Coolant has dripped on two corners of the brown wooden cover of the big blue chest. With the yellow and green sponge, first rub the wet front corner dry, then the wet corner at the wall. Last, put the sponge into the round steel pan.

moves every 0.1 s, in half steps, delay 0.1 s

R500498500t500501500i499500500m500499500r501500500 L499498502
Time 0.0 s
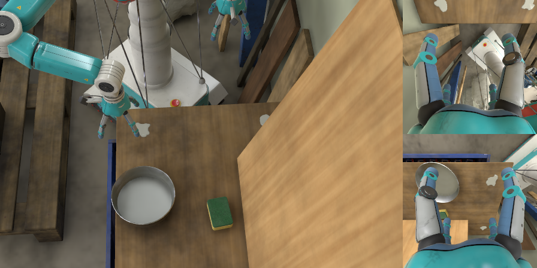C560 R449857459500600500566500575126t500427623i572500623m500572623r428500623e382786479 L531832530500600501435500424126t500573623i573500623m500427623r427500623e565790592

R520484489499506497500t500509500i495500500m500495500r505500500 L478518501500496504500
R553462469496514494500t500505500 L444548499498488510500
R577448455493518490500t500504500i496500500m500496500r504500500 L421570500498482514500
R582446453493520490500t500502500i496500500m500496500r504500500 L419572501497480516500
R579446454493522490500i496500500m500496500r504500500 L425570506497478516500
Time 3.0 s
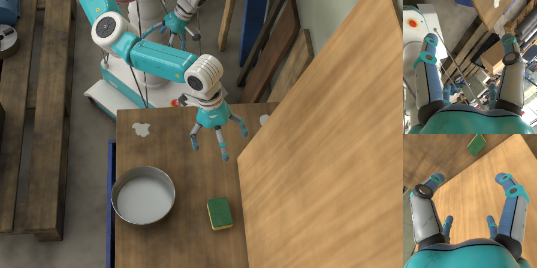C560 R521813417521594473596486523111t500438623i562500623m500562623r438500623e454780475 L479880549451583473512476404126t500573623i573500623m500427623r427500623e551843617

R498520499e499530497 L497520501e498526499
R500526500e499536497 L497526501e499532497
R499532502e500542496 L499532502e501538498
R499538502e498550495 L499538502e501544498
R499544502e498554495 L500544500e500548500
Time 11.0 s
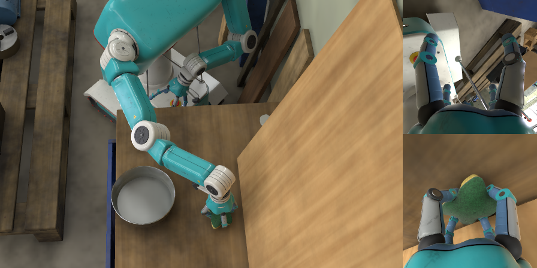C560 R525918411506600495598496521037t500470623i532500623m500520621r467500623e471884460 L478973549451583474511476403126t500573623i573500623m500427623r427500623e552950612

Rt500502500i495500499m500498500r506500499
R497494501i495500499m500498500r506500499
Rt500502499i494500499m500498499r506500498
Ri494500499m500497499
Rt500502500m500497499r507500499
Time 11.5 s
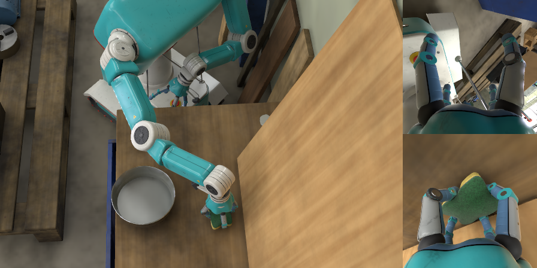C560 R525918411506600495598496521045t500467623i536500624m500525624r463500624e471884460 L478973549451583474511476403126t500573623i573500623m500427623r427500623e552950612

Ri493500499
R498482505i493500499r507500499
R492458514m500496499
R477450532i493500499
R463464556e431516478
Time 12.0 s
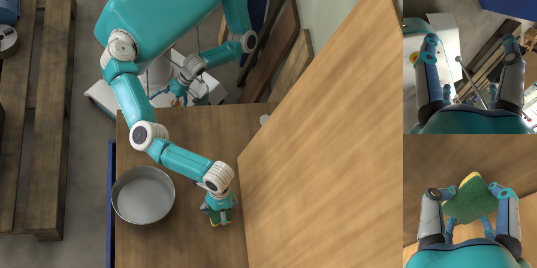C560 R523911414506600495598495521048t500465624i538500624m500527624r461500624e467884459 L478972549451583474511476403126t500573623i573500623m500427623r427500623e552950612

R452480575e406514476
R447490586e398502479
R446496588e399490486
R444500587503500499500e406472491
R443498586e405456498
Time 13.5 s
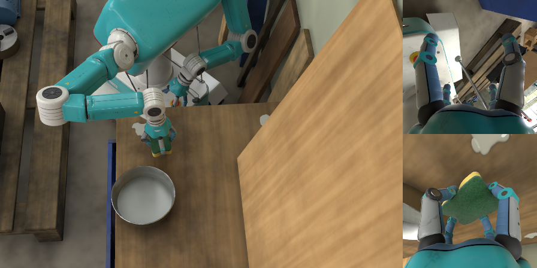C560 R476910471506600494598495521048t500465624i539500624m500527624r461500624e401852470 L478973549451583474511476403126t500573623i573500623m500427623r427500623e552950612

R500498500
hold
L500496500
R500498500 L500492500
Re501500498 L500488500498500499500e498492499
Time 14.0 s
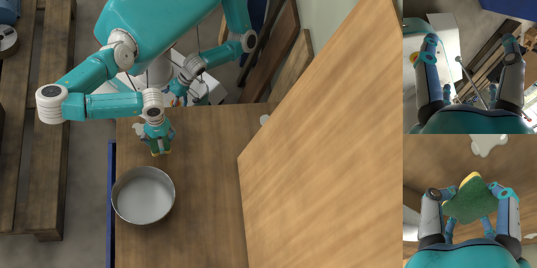C560 R476910471506600495598495521048t500465624i539500624m500527624r461500624e401852469 L479972549451583474511476403126t500573623i573500623m500427623r427500623e552950612

Re502498496 L500484500e497484503
Re501496494 L500480500e498478504
R500500500e501496494 L500476500e499474502
Re501494494 L500472500e499470502
Re501494494 L500470500e498466504
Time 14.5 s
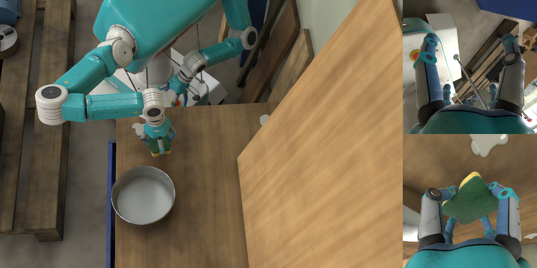C560 R476910471506600495598495521048t500465624i539500624m500527624r461500624e401852468 L479967549451583473511476404126t500573623i573500623m500427623r427500623e552946613

Re501494494 L499466502e498460504
R497500501e501492494 L499464502501500498500e498458504
Re502492495 L499462502e497456503
Re502492495 L497458501e498454504
R499498502e502490496 L498454499e498452504
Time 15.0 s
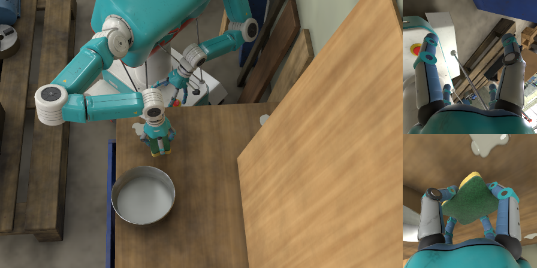C560 R476910471506600495598495521048t500465624i539500624m500527624r461500624e401849467 L479958549452583474511476404126t500573623i573500623m500427623r427500623e551935613

Re502490496 L500454500e498452504
Re503490499 L500454500e500452504
Re503490499 L499454502e500452504
Re502490501 L497454501e498452504
Re502488501 L497454501e498452504
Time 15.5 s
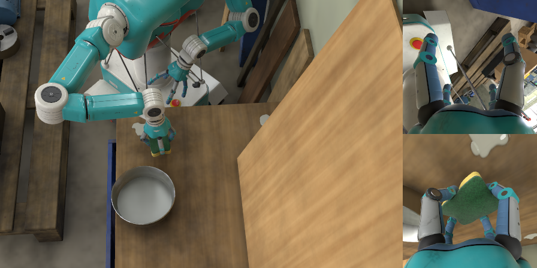C560 R476910471506600495598495521048t500465624i539500624m500527624r461500624e402846466 L479944549452583473511476404126t500573623i573500623m500427623r427500623e551919614

Re502488501 L499454502e500452504
R499496502e501488503 L499456502e500452504
R499496502t500503499e503488503 L500460500e500454504
Re503486503 L498462499e498454505
Re503486503 L499464502e499454508
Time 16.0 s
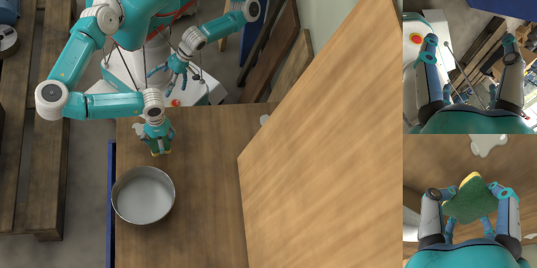C560 R476910471506600495598495521049t500465624i539500624m500527624r461500624e402843467 L479934549452583473511476404126t500573623i573500623m500427623r427500623e551908615

Rt500505499i490500498m500494498r510500498e502486505 L499466502e499454508
R500496500t500507499i488500498m500492498r512500498e502488505 L499470502e499462506
Ri487500497m500491497r513500497e501490503 L498474499e498472504
Ri488500498e501492503 L500478500e499478502
Rt500505499i490500498m500493498r511500498 L500480500e502482501
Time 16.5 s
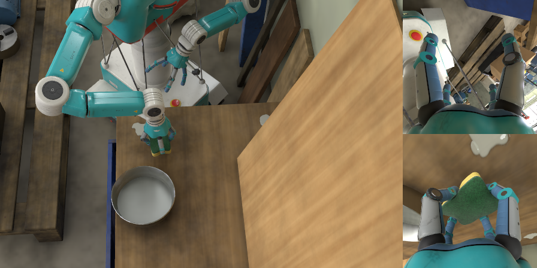C560 R476910471506600495598495522046t500467624i537500624m500526624r462500624e403840468 L479927549451583474511476404126t500573623i573500623m500427623r427500623e550897616

R499494502t500504499i492500499m500495499r509500499 L499484502e502488501
Rt500503499r508500499 Le499492502
Ri493500499m500495499
Rm500495499r508500499
hold
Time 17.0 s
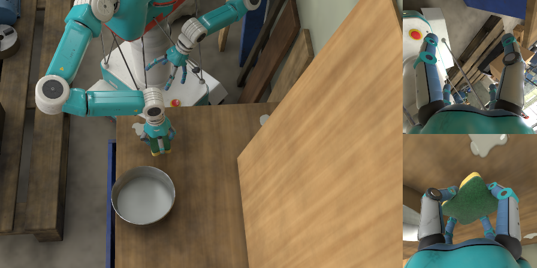C560 R476910471506600495598495521047t500466624i538500624m500526624r461500624e403839468 L479925549451583474511476404126t500573623i573500623m500427623r427500623e550894617

Rm500495499
Rt500503500i493500499
R492496503
R466500522
R443502541m500495498r508500499
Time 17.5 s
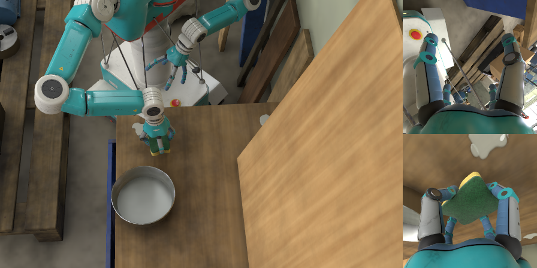C560 R475910472506600495598495521049t500465624i539500624m500527625r461500624e403838468 L479925549451583474511476404126t500573623i573500623m500427623r427500623e550894617

R433506547t500504499
R437510544
R446516538503500499500
R459522530
R465528524
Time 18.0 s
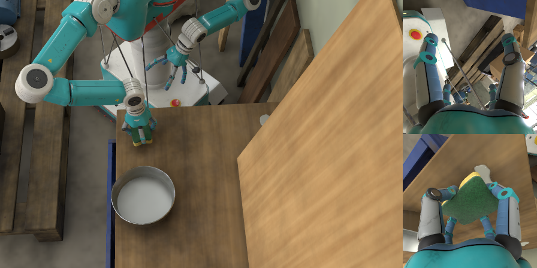C560 R458915484507600496598494521049t500465624i539500624m500527624r461500624e390831473 L479925549451583474511476404126t500573623i573500623m500427623r427500623e550894617

R472526525
R483514530
R496502535
R515498535
R534498526i491500498r510500498
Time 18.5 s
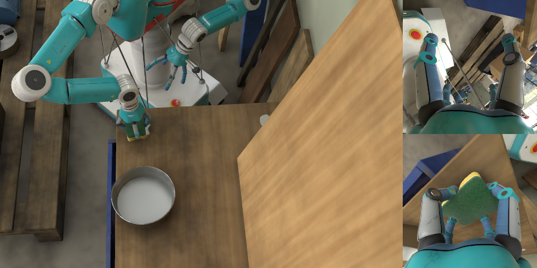C560 R456919492506600496598495521049t500465624i539500624m500527624r460500624e390835473 L479925549451583474511476404126t500573623i573500623m500427623r427500623e550894617

R546498509t500504499m500494498
R545498491
R529498473i491500499
R508498462t500505499i490500498m500493498r511500498
R479498463t500506499i489500498m500492498
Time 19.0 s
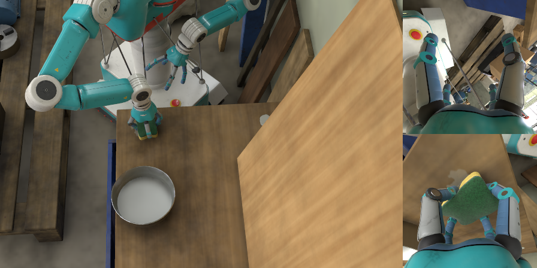C560 R464919488506600496598495521048t500466624i539500624m500527624r461500624e395841471 L479925549451583474511476404126t500573623i573500623m500427623r427500623e550894617

R457498473r511500498
R447498492t500505499
R451498511t500504499i491500499m500494499r510500499
R469498530t500503499m500495499r509500499
R493498541i492500499
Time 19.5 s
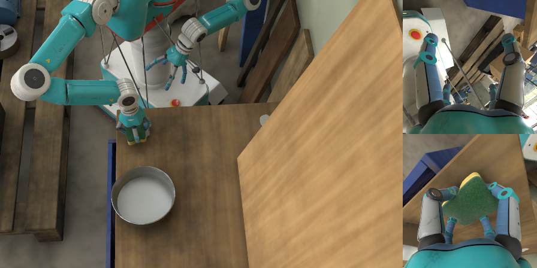C560 R454919487507600495598495522046t500467624i538500624m500526624r461500624e388832474 L479925549451583474511476404126t500573623i573500623m500427623r427500623e550894617

R521498542m500495499r509500499
R544498530i492500499r508500499
R555498509t500503500
R551498488
R532498468m500495499
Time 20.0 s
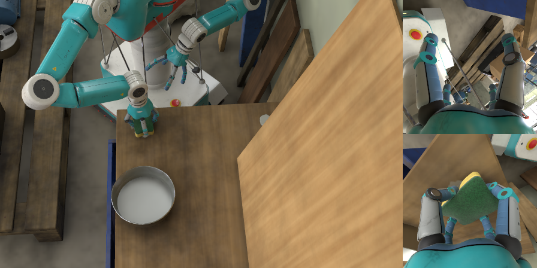C560 R464919493506600496598495521048t500465624i539500624m500527624r461500624e396843472 L479925549451583474511476404126t500573623i573500623m500427623r427500623e550894617

R503498458
R475498458i492500499
R454498471m500495498
R444498493
R448498514
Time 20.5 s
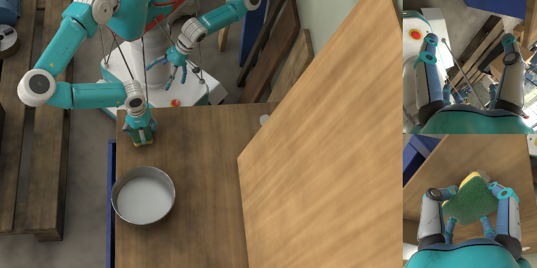C560 R458919484507600496598495521049t500465624i539500624m500527624r461500624e392836473 L479925549451583474511476404126t500573623i573500623m500427623r427500623e550894617

R468498534
R493498545
R525498542
R547494532
R557476519
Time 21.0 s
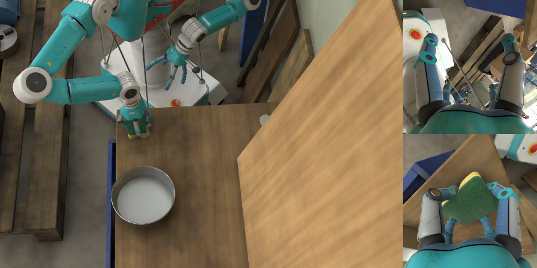C560 R458918494507600496598495521049t500465624i539500624m500527624r461500624e391839473 L479925549451583474511476404126t500573623i573500623m500427623r427500623e550894617

R560460509e550524480
R570462504e563530480
R583472504e581544481
R592484503e592550485
R597494503
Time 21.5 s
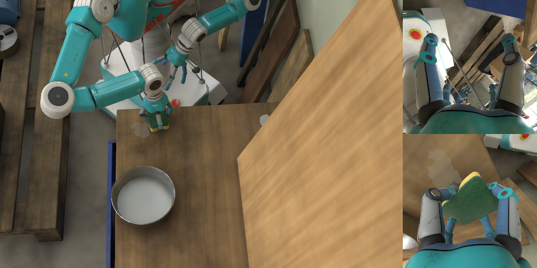C560 R476911496506600496598495521049t500465624i539500624m500527624r460500624e405847469 L479925549451583474511476404126t500573623i573500623m500427623r427500623e550895617

R599498504498500499500
R597498503
R597496503
R600496502
R599498504
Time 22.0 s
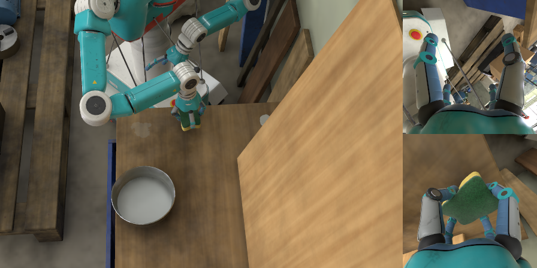C560 R506911496506600495598495521049t500465624i539500624m500527624r460500624e437858470 L479925549451583474511476404126t500573623i573500623m500427623r427500623e550895617

R597498503
R599496504
R599496504
R597496503
R586496503
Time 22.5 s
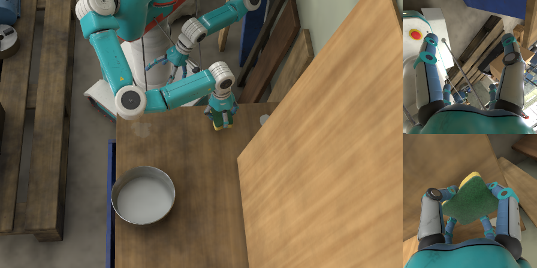C560 R531911497506600495598495521049t500465624i539500624m500527624r460500624e457859475 L479925549451583474511476404126t500573623i573500623m500427623r427500623e550895617

R551496503
hold
R500498500
hold
hold
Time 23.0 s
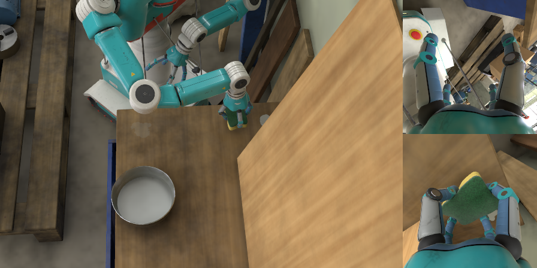C560 R540911497507600495598495521049t500465624i539500624m500527624r460500624e467858480 L479925549451583474511476404126t500573623i573500623m500427623r427500623e550895617

R497494501 L497502501501500503500
Re501504494 L497510501e502514501
Re504512491 L499520502e503526497
R500496500e505518489 L500526500e502534496
Re506520487 L500528500e502538496
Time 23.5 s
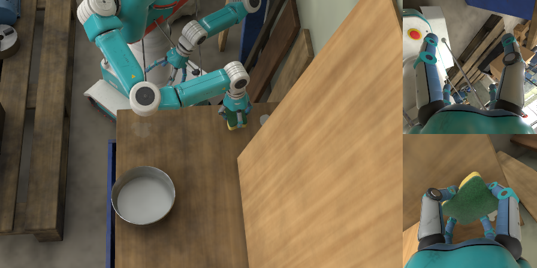C560 R540911497507600495598495521049t500465624i539500624m500527624r460500624e467859479 L478928549450583474511477403126t500573623i573500623m500427623r427500623e550897617

Re506524487 L499532502e502542496
Re508524486 L499536502e501544498
Re507524488 L500534500e501544498
R497496501e507524488 L500532500e502542496
R498498499e507522490 L500526500e502536496
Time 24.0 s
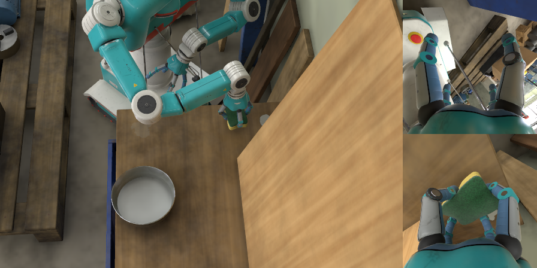C560 R540911497507600495598494521049t500465624i539500624m500527624r460500624e469866476 L478938549450583474511477403126t500573623i573500623m500427623r427500623e551909616

R500498500e508518492 L500522500e501530498
Re506512496 L500516500e499522497
R499498502 Le498512499
hold
hold
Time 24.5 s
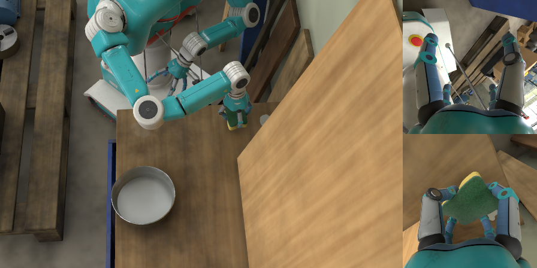C560 R540911497507600495598494521049t500465624i539500624m500527624r460500624e470870474 L479943549451583474511476403126t500573623i573500623m500427623r427500623e551916615

hold
hold
R535502509
R571504518
R584502522499500502500
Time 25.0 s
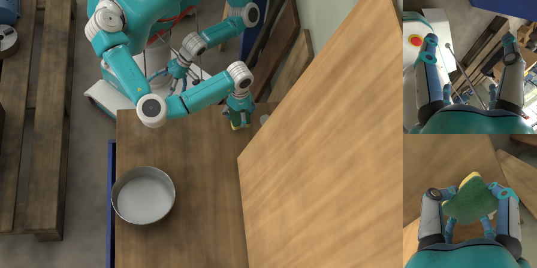C560 R545912498507600495598494521049t500465624i539500624m500527624r460500624e473870475 L478943549450583474511476403126t500573623i573500623m500427623r427500623e551916615

R581504520
R572512516
R563522510
R552528505
R545528502
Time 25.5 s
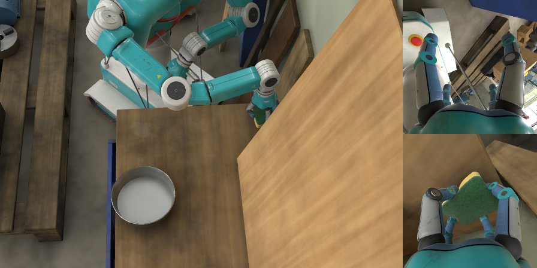C560 R566917502505600495598496521049t500465624i539500624m500527624r460500624e492867492 L478943549450583474511476403126t500573623i573500623m500427623r427500623e551916615

R542518494
R541504487
R524500476
R504500465
R481500463
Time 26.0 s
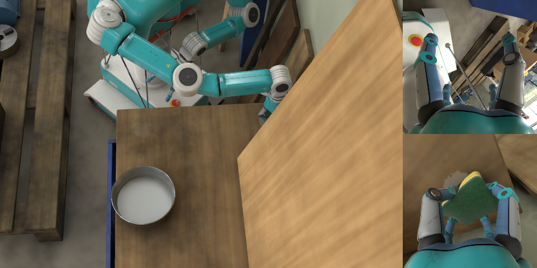C560 R574919499506600495598496521049t500465624i539500624m500527624r461500624e499864500 L478943549450583474511476403126t500573623i573500623m500427623r427500623e551916615

R462500472500500500500
R450500489
R448500508t500503499
R465500526
R486500537
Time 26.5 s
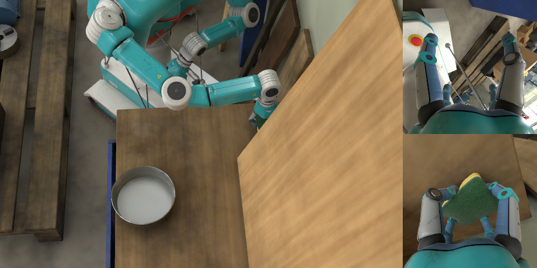C560 R564919497506600495598495522049t500465624i539500624m500527624r460500624e490868489 L478943549450583474511477403126t500573623i573500623m500427623r427500623e551916615

R513500541t500504499i491500498
R534500532t500506499i489500498m500492498r512500498
R548500515t500507498i488500497m500490497r514500497
R550498496
R535498476t500505499i489500498m500492498r512500498
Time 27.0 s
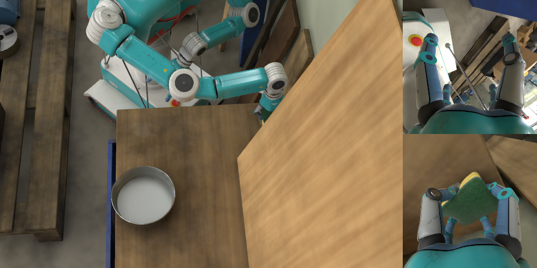C560 R573919502505600495598496521045t500467623i537500624m500525623r462500623e498865500 L478943549450583474511476403126t500573623i573500623m500427623r427500623e551916615

R512498462i491500499m500494499r510500499
R482498457t500503500i492500499m500495499r508500499
R459498464i492500499m500496499e460512441
R446500483t500503500i492500499r507500499
R445498506m500496499
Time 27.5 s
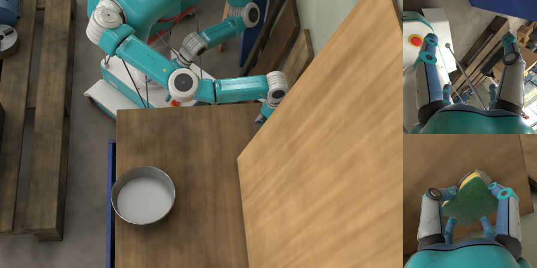C560 R568919494506600495598495522046t500466624i538500624m500526624r462500624e493866492 L478943549450583474511476403126t500573623i573500623m500427623r427500623e551916615

R459500528t500503499i493500499
R482500542r508500499
R510498546
R535500539m500496499
R553500523t500504499i491500498m500494498r510500498
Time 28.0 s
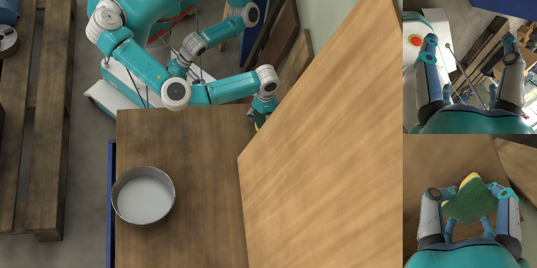C560 R565919501506600495598495521048t500466623i538500624m500527624r460500624e490868490 L478943549450583474511477403126t500573623i573500623m500427623r427500623e551916615

R556498501t500505499i490500498m500493498r512500498
R542498479t500506499i489500498m500492497r512500498
R521498463i489500498r512500498
R490498458
R466494463t500504500i490500499m500494499r509500499
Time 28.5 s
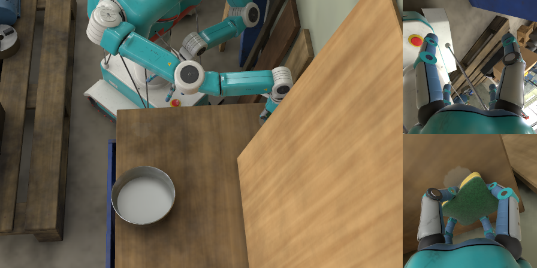C560 R575919497506600495598496521045t500467623i538500624m500525623r463500624e500863502 L478943549450583474511476403126t500573623i573500623m500427623r427500623e551916615

R447476470i491500499m500495499r508500499
R438458482t500503499i492500499m500496499
R421456485t500503499i492500499r508500499e431502424
R409468484i493500499e421504426
R397480481r508500499
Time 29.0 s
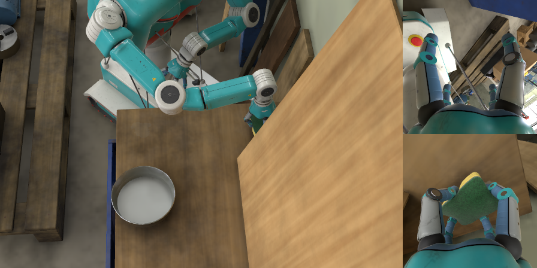C560 R558912491506600495598495521047t500466624i538500624m500527624r461500624e486865485 L479943549450583474511476403126t500573623i573500623m500427623r427500623e551916615

R395486480m500496499
R395490480
R393490479
R393488475
R396486468t500503500r508500499
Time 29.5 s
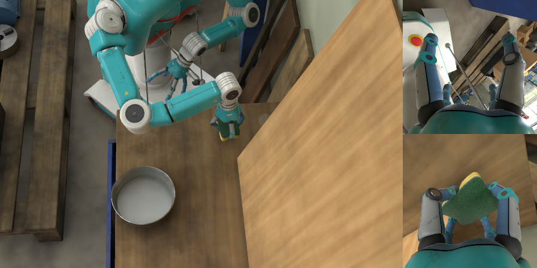C560 R527909484506600495598495521048t500466624i538500624m500527624r461500624e455868467 L478943549450583474511476403126t500573623i573500623m500427623r427500623e551916615

R404486460
R409484449
R416480437t500503499
R422476429
R429476423
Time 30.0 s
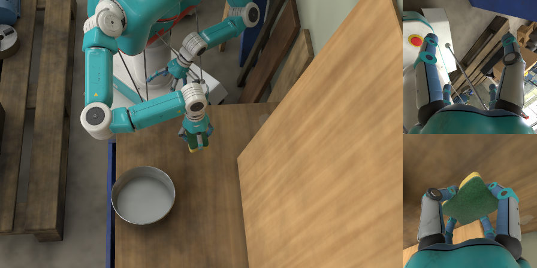C560 R503904469506600495598495522049t500465624i538500624m500527624r461500625e429862462 L478943549450583474511476403126t500573623i573500623m500427623r427500623e551916615

R431476419
R431476419t500505499i491500498m500494498r510500498
R432476420i490500498m500493498r511500498
R433474418e445458511
R438476427r510500498e458460510
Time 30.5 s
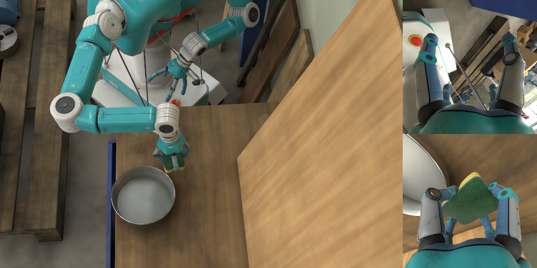C560 R486899449506600495598495522048t500465624i538500624m500527624r461500624e413853463 L478943549450583474511476403126t500573623i573500623m500427623r427500623e551916615

R459484454i491500498
Ri492500498m500494498r509500498
Ri492500499m500495499
Rt500504499
R495498496t500505499i490500498m500493498r510500498
